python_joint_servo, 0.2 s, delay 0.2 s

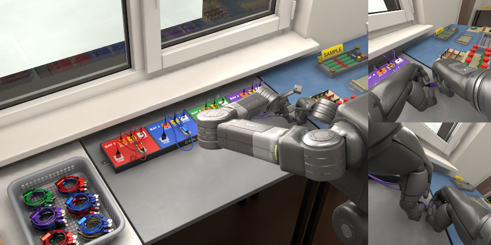R joints 14 15 -38 116 -27 -89 69, 456 -141 7, 27 0 -96, 82 -52 23, 0, tips 16 40 105, 20 50 106, 7 45 63, -10 43 57, -22 41 51. L joints 75 20 -97 90 65 -29 54, 457 -108 34, -29 -44 -85, -83 55 0, 11, tips 18 -28 107, 18 -66 108, 6 -43 74, -10 -40 67, -21 -39 60. Torso joints 243. Base. Camera -462 888 1160, 64 -38 -67, -51 -86 0
right.servo_j([0.248, 0.258, -0.659, 2.022, -0.476, -1.552, 1.208])
right.gripper.move(0.000)
right.move_thumb(0.016, 0.040, 0.105)
right.move_index(0.020, 0.050, 0.106)
right.move_middle(0.007, 0.045, 0.063)
right.move_ring(-0.010, 0.043, 0.057)
right.move_little(-0.022, 0.041, 0.051)
left.servo_j([1.311, 0.355, -1.701, 1.563, 1.126, -0.507, 0.949])
left.gripper.move(0.011)
left.move_thumb(0.018, -0.028, 0.107)
left.move_index(0.018, -0.066, 0.108)
left.move_middle(0.006, -0.043, 0.074)
left.move_ring(-0.010, -0.040, 0.067)
left.move_little(-0.021, -0.039, 0.060)
torso.move(0.243)
base.move(0.000, 0.000, 0.000)

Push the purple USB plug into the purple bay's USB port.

right.servo_j([0.246, 0.269, -0.654, 2.003, -0.452, -1.524, 1.205])
right.gripper.move(0.001)
right.move_thumb(0.019, 0.055, 0.096)
right.move_index(0.023, 0.037, 0.098)
right.move_middle(0.007, 0.045, 0.062)
right.move_ring(-0.010, 0.043, 0.056)
right.move_little(-0.021, 0.042, 0.051)
left.servo_j([1.312, 0.355, -1.701, 1.563, 1.127, -0.507, 0.949])
left.move_thumb(0.018, -0.029, 0.107)
